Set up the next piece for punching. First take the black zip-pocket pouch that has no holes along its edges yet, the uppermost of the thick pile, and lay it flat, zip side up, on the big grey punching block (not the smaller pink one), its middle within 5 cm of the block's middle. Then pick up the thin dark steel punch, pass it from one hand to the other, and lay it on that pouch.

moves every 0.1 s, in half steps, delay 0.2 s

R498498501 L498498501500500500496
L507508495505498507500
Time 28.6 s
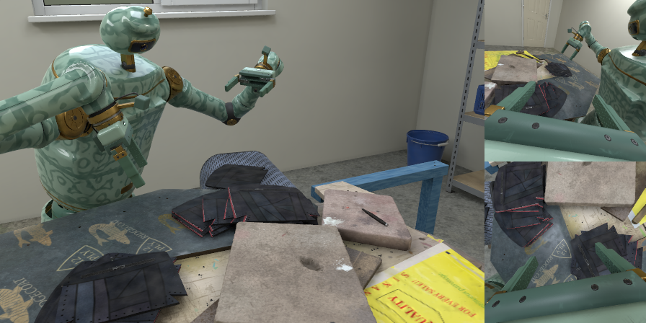C520 R446583455539592506516500401110e363555420 L502560566455524414411493544110e489598647

L517524486511494519490
R500500500 L535548470523488535500
L553570457534482552489
L563584450540478563500
L564590449542476566489
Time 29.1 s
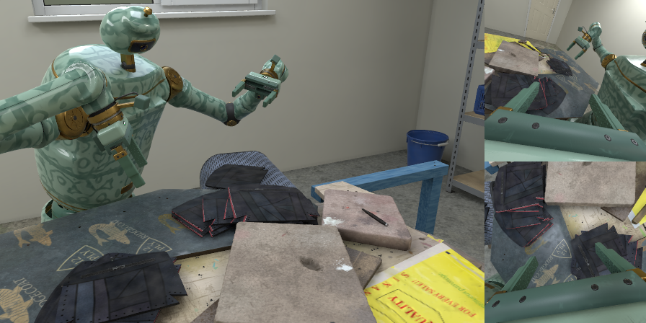C520 R446583455539592506516500401110e363555420 L509569561456527414413464534085e490599645

L566592448543476568500
L569592446544476569490e528506439
L569592446546476568500e529504430
L567592445545476566496
L555576456537480555500
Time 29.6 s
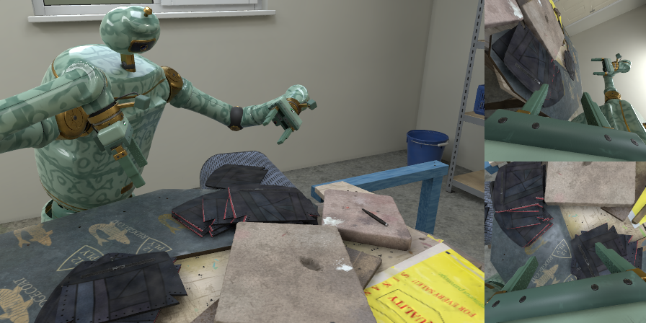C520 R446583455539592506516500401110e363555420 L528594546454532417451413493064e497600631

L540552469527486537500
L522528482515490521500
L507510493507494507500
L502502499503498500500
hold
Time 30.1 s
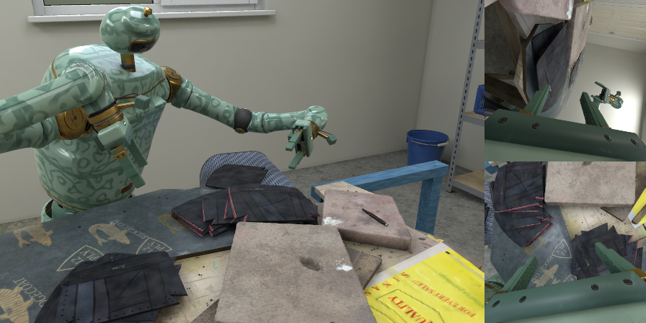C520 R446583455539592506516500401110e363555420 L537606539453534419483406471060e501598620

hold
L498498501
hold
L498500501
L499508498
L498518494
L496530491
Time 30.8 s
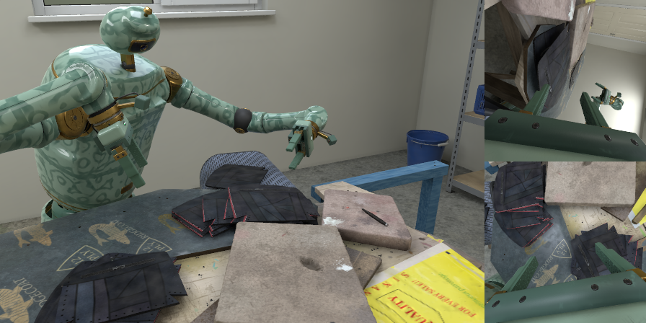C520 R446583455539592506516500401110e363555420 L537607539453534419483406470060e501598620

L495542489
L494546487
L494544487
L494534487
L492524486
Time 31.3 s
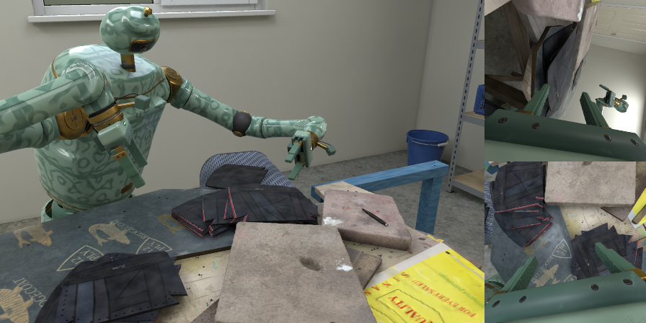C520 R446583455539592506516500401110e363555420 L536617536453534419483406470060e499602617

L490516483
L488508479
L485502479
L485500479
L488498484
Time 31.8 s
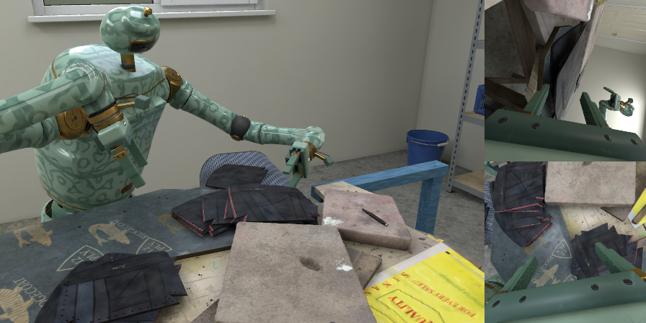C520 R446583455539592506516500401110e363555420 L534622531453534419483406470060e498604615

L495498489
hold
hold
L498498501500500500460
L497498500500500500460
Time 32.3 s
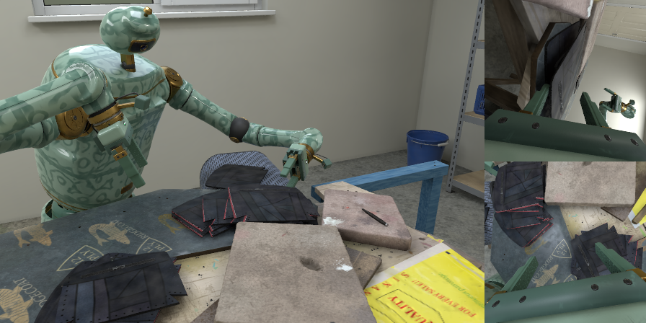C520 R446583455539592506516500401110e363555420 L532623528453535419483406470060e498605614

L498498501500500500460
L498498501500500500476
hold
hold
L500504500
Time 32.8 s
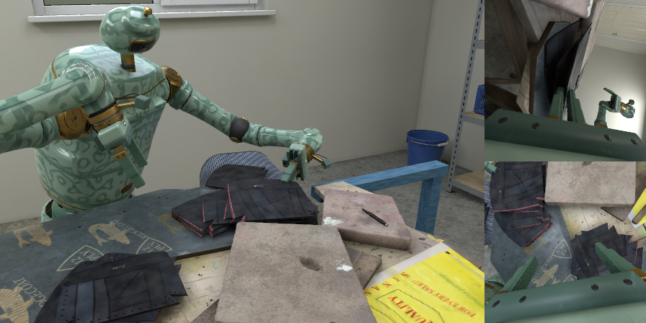C520 R446583455539592506516500401110e363555420 L532622528453534418484406471008e498605614

hold
hold
L501486502499502496500
L502466503494502499500
L505434507490500503500
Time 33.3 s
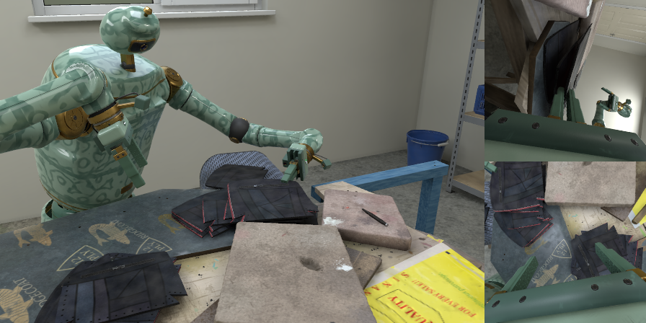C520 R446583455539592506516500401110e363555420 L532622528453532418486405472007e498605613

L504406509483500504500e506490505
L502390506480502507500e507490500
L501390504480502509500e508488494
L501400492481498511500
L500414473483496510500
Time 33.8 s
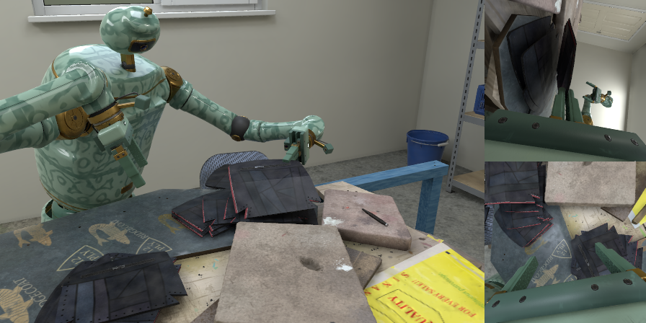C520 R446583455539592506516500401110e363555420 L533600529451518415491402485004e499603614

L495446437487492506500
L492476403492486503500
L489492385497484502500
L487498379498482501500
L488500373500482500500
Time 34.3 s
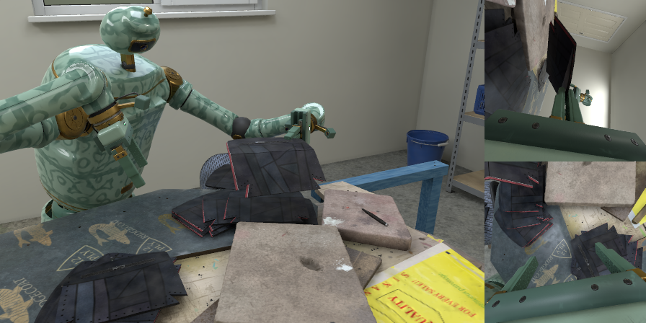C520 R446583455539592506516500401110e363555420 L532585513457505410497400495004e499604601

L489500370500482500500e481500411
L488500373500482500500e477494409
L488502376500482500500
L488500376499482498500
L489502380499482498500
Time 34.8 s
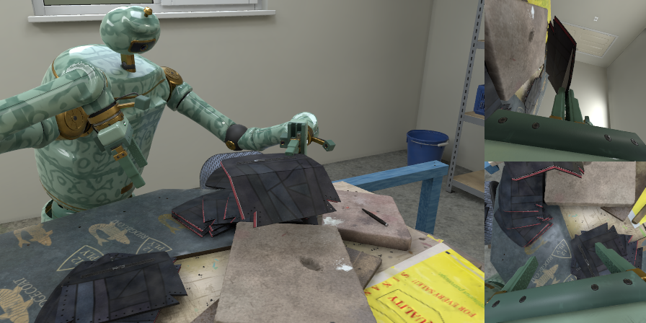C520 R446583455539592506516500401110e363555420 L529585479471506404499400495004e494602578

L491500408500486500500
L494500440500492500500
L497502472500496500500
hold
hold
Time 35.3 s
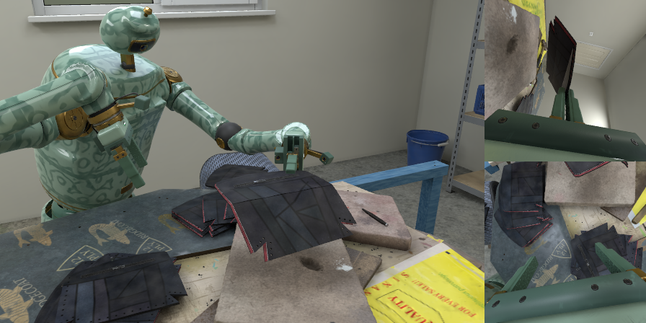C520 R446583455539592506516500401110e363555420 L527585455482505402499400495004e490594563

hold
hold
hold
L498496501
hold
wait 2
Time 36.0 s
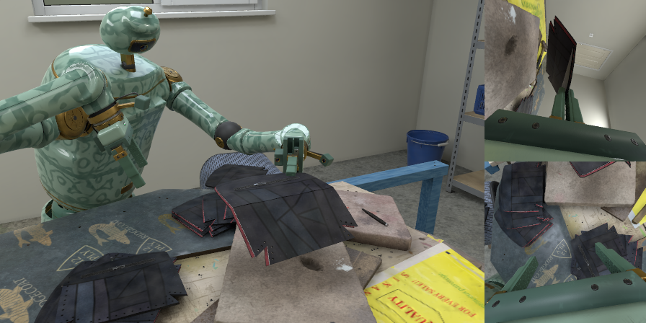C520 R446583455539592506516500401110e363555420 L527585455483506402499400494004e490595563

L498510501
L497526502500500500500
L498548504502500499500
L497566507506500498500
L494572509512500499500
L492568513516500498500
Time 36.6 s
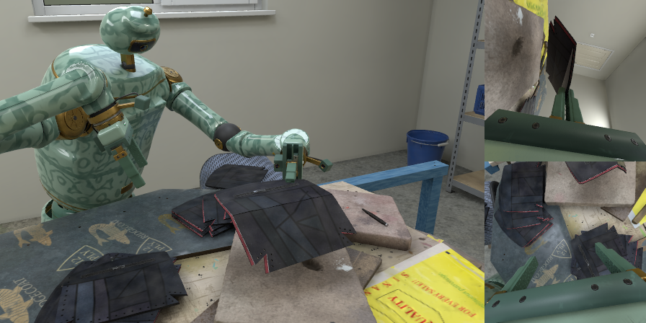C520 R446583455539592506516500401110e363555420 L527593455483507402499400493004e489598564

L494562516519500496500
L496556515521500495500
L494544512519500496500
L495536511519500496500
L497526507515500497500e502500499
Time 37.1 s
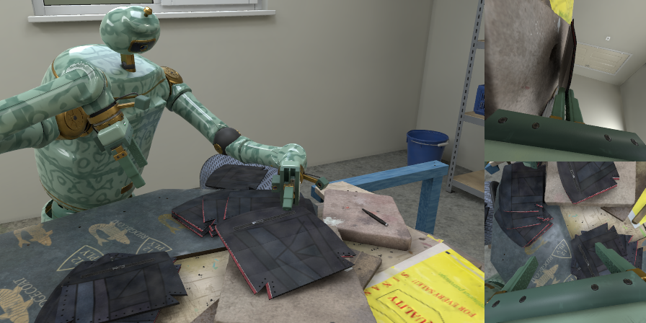C520 R446583455539592506516500401110e363555420 L526611459483524404496403476004e489601568

L498516504510500497540
hold
L498508501508502497500
hold
hold
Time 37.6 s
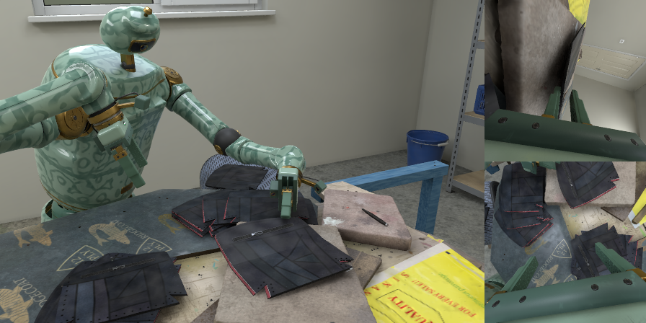C520 R446583455539592506516500401110e363555420 L525616460484533407495406467044e489601568

hold
L500498507503500498500
L500498514509500499500
L503494525515500497500
L506488533519500496500
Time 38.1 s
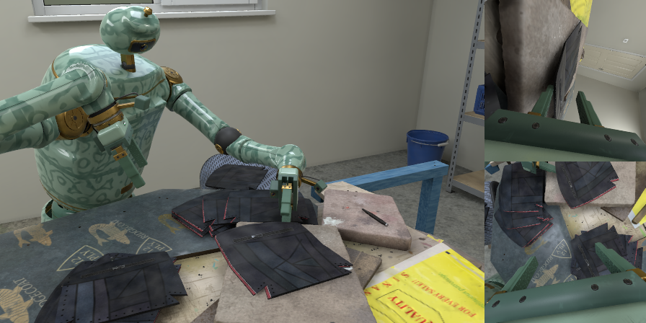C520 R446583455539592506516500401110e363555420 L525616461484536408494407464044e490601569

L508470536518500494500
L517456537515500490500
L544460538516500471500
L574474538518498453503
L602490540521498433500
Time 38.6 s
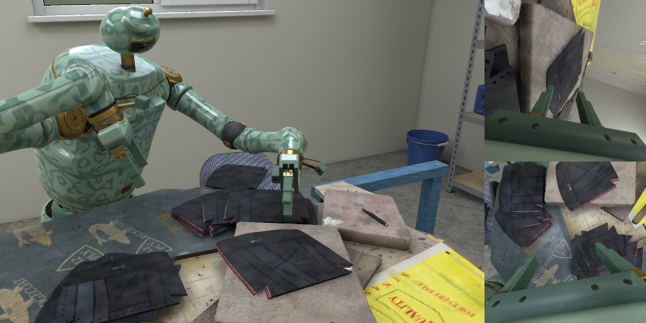C520 R446583455539592506516500401110e363555420 L529610470488551415487414450044e498595576

L620502545524498419500
L627512544526496415500
L627520544526496415500
L621524542525496418500
L609526540523498425500
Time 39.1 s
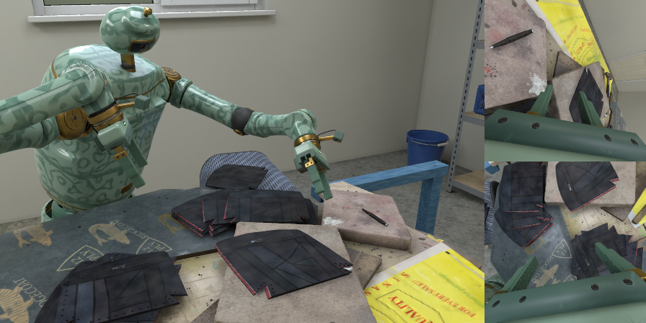C520 R446583455539592506516500401110e363555420 L559610481530562428442452434047e503587581

L582522530517498441500
L554514521511498460500
L526506509505498479500
L507502503
hold
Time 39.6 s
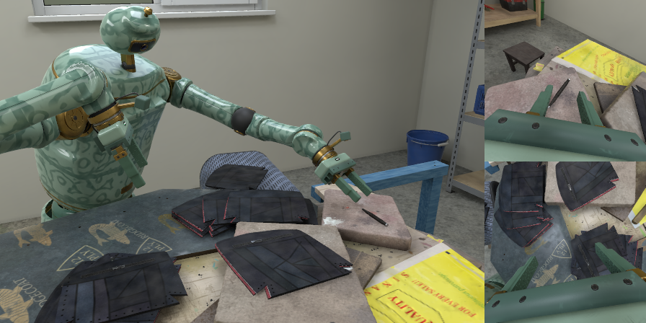C520 R446583455539592506516500401110e363555420 L581615489562549438429499429047e502588580

hold
L503504498
L505512494500500500495
L509522489
L514528488499500498493
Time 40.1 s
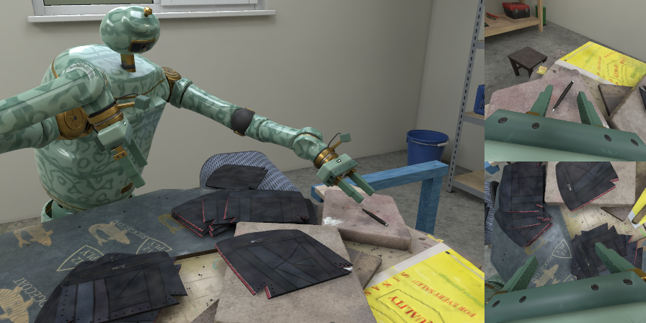C520 R446583455539592506516500401110e363555420 L582616489562548439430500429047e502588578

L512528489
L510526490
L507520493
L503516498
L501510502
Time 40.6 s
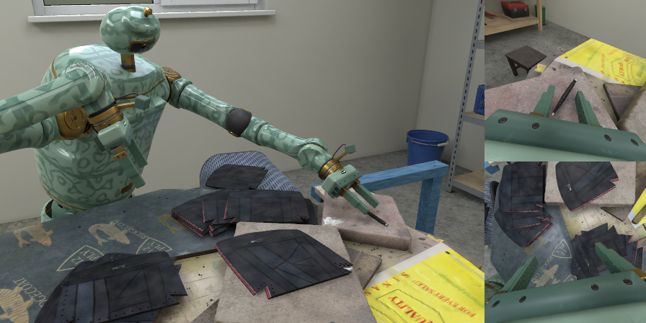C520 R446583455539592506516500401110e363555420 L585624486562548438430500429040e497584566

L500506500e488484476
hold
L498500501
hold
L498500501500498500460
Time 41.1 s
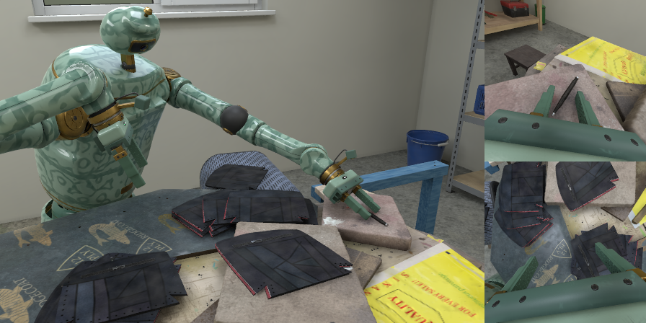C520 R446583455539592506516500401110e363555420 L586626485563548438430500429040e495581561

hold
L498500501
hold
hold
hold
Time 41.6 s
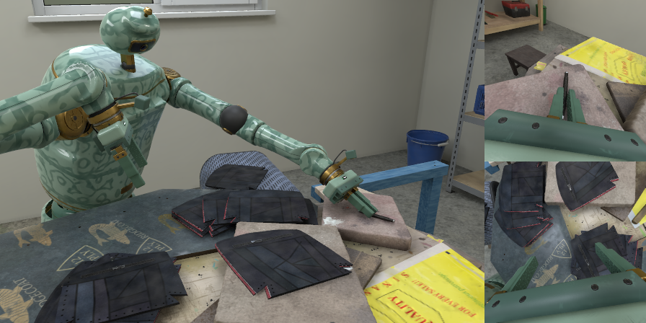C520 R446583455539592506516500401110e363555420 L586626485563547438430500428008e495581561

R510500500496496498495 L502482503e514514527
R524504500494490495483 L495472503500502500500e528528556
R543506501489480491500 L482458503500506497500e535528576
R559508500485474489487 L463452497499516496500
R570508502482472486500 L431452483500538490500
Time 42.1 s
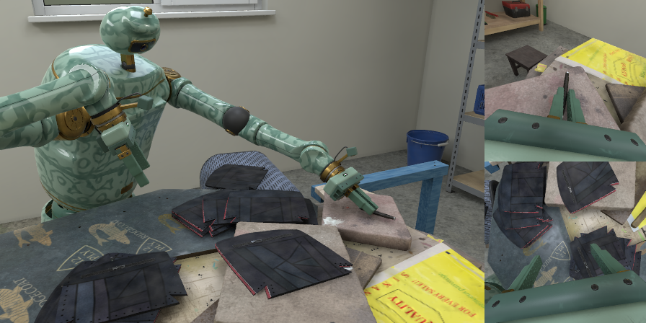C520 R450584455541591505521496402093e364546421 L585622486563548438430500429008e499585571

R573510502482470486487 L398458470500558483500
R570510502482468486500 L376466463499572478500
R570510502482470486488 L369470461498578477500
R568508503484470484500 L366468460499578474500
R568508503484470484488 L365468461499580474500
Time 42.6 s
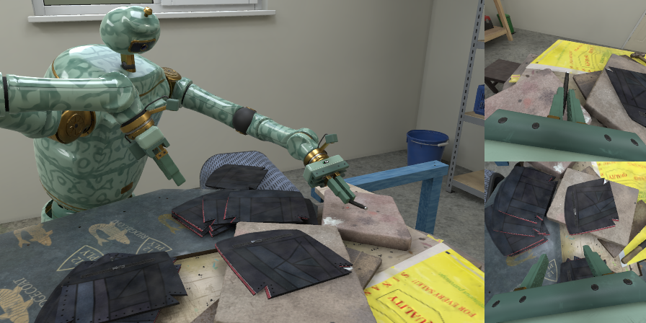C520 R468587455550587503545477414055e377529424 L562612479536541416407512467008e505589588

R569510500482472486500 L361468464497582475500
R570514502482474486494 L360468465497582475500
R566524507487480489500 L364470467497580475500
R560536512493488493500 L374470472498574477500
R547534511 L404476480497558482500
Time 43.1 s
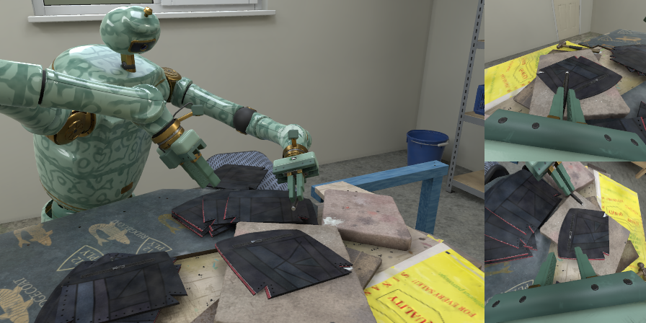C520 R487591455559581504561459433037e394524425 L526605470479540411413535536008e504587581

R530524508500498497500 L436482486499538488500
R513510505 L468488493498520494500
L489494498
L497496500
hold
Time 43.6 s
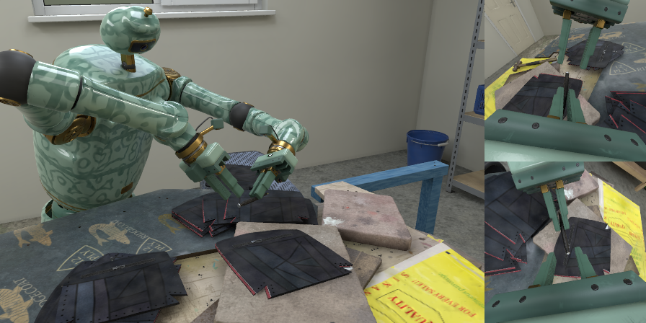C520 R496598457560580505563456436037e403524427 L507602466452543424437544564008e502582572

hold
hold
hold
R498496501
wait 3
R501502502500500500497
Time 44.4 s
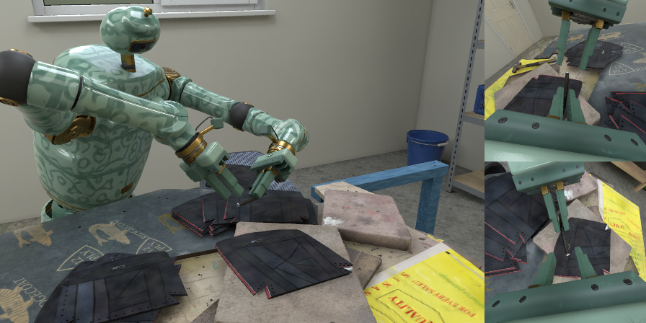C520 R496597457560580505563456436037e403524426 L507602465452543424437544564008e501582572

R506506501
R511510502
R515514504500500500495
R517516503
R515516504
R512512504
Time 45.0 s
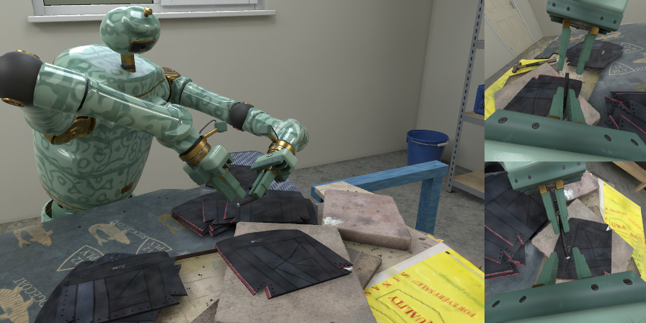C520 R499600458560580505563456436029e407525427 L507602465452543424437544564008e501582572

R508506501
R503502500
hold
hold
R498498501500500500471
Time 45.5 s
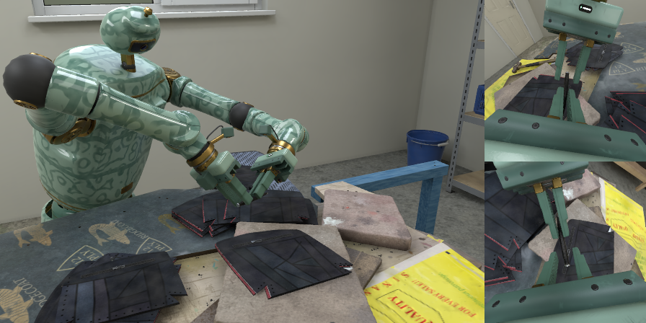C520 R502603458560580505563456436029e410526428 L507602465452543424437544564008e502582572

hold
hold
hold
hold
hold
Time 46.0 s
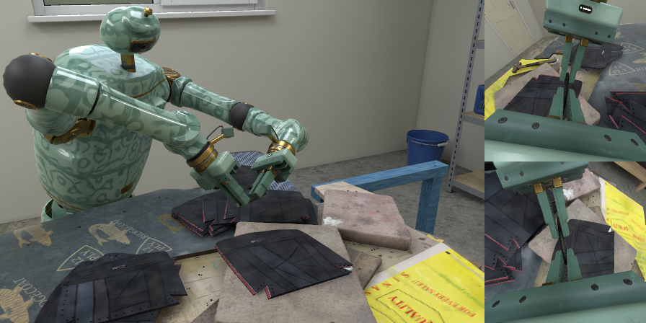C520 R502603458560580505563456436008e410526428 L507602465452543424437544564008e502582572

L498498501500500500520
hold
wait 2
L503496505
L510492515
R503500490503508500500 L521486529500500500509
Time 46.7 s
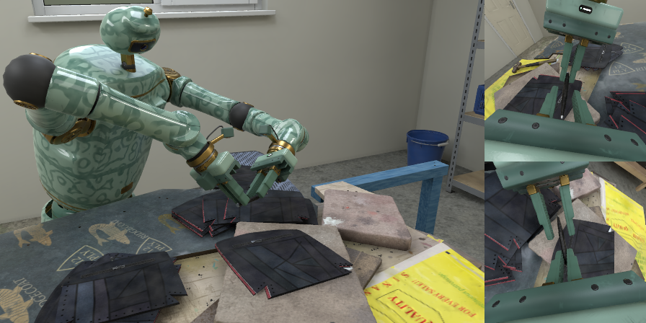C520 R501603458560580505563456436008e410526428 L507602466452543424437544564028e502582573

R511506475511520505500 L532480546
R520516452524538510500 L546478561500500500503
R529524428536558516500 L555476571
R537530415540568518500 L563476578
R539534416540568518500 L564478580
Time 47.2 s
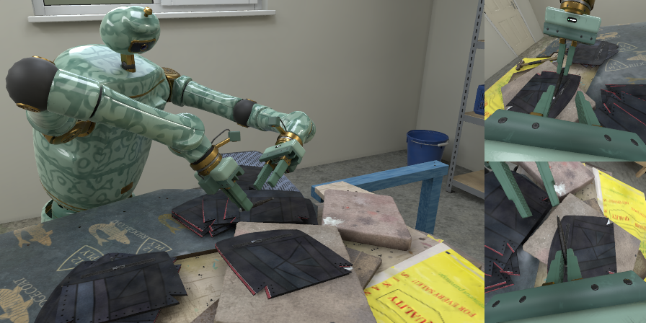C520 R505606451556583503550469419008e413530427 L516597477452543423437544564040e506579583

R531538434532554514500 L556482568
R521544461519532509500 L539486548
R513542484507514503500 L523490528
R507532495
R502522499 L500498503
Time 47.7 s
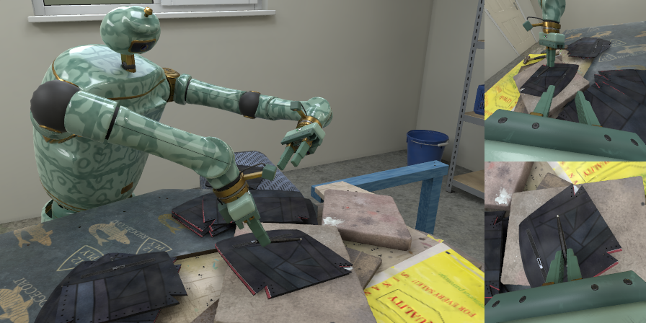C520 R513617434546589504509500400008e422539427 L530593494452543423437544564040e509575591

R500512500500500500500
R498506501
hold
hold
hold
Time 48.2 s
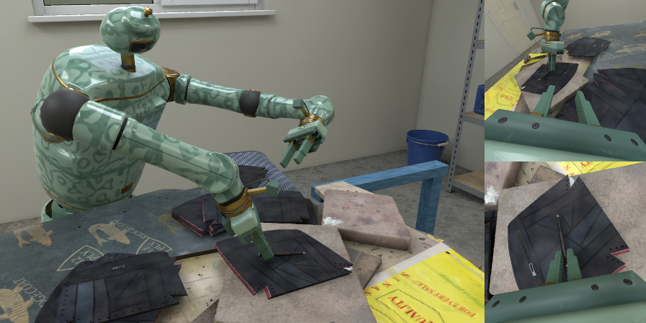C520 R513622434546589504508500400008e423541427 L531593495452543423437544564040e509575591

R498500501
R500504500
hold
R498500501500500500522
hold
hold
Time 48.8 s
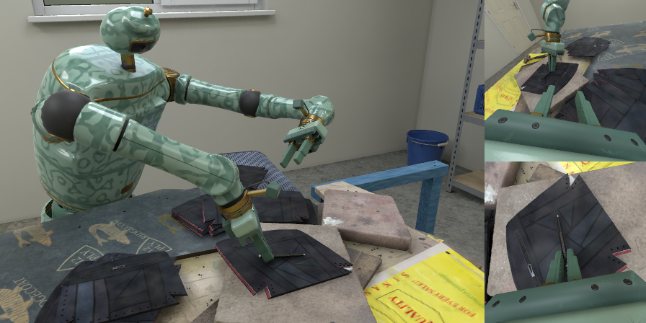C520 R513623433546589504508500400023e423542427 L531593495452543423437544564040e509575591

hold
R498496501
R496488501
R492474499500500500505
R479450498e469480490
R464430498500500500503
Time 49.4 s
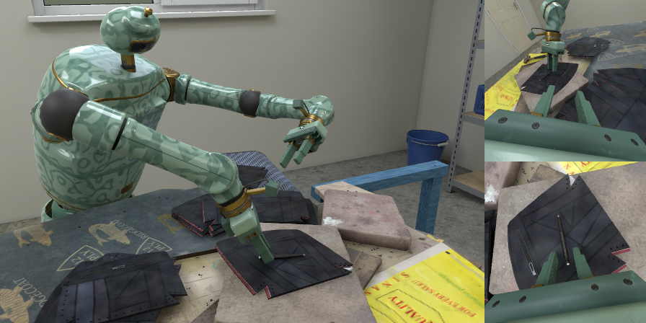C520 R513620433546589504508500400035e422540427 L531593495452543423437544564040e509575591

R449416497
R440414496
R449432497
R464454498
R483476500
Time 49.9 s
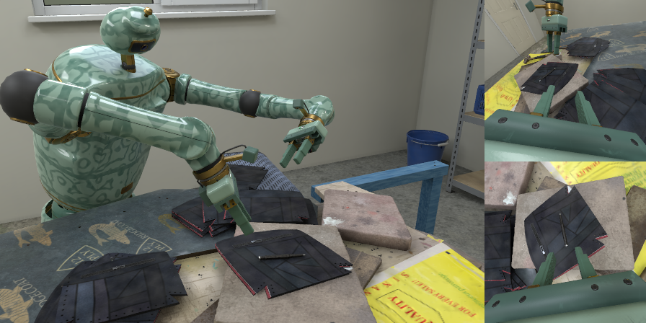C520 R500601432547588504508500400038e406531424 L531592495452543423437544564040e509575591

hold
hold
hold
hold
hold
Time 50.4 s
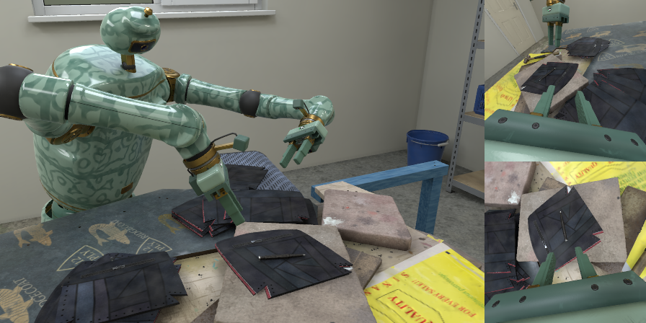C520 R498598432546589504508500400038e403530424 L531593495452543423437544564040e510575591

hold
hold
hold
hold
hold
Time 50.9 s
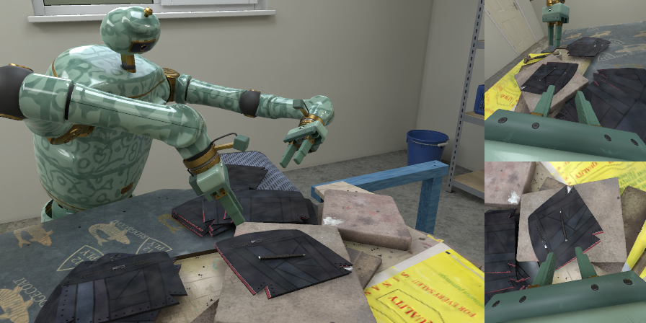C520 R498598432546589504508500400038e403530424 L531593495452543423437544564040e510575591

hold
hold
hold
hold
hold
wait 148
done
